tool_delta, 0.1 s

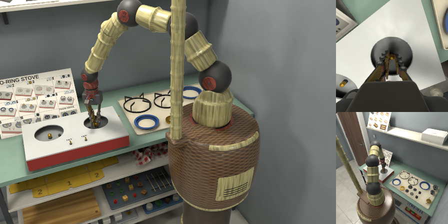R -367 1000 1431, 0 100 0, 100 -1 -8, 15. Base. Camera 1079, 0 55 84, 100 -1 0

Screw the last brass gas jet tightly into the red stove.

R500500500500500556493 B500500500
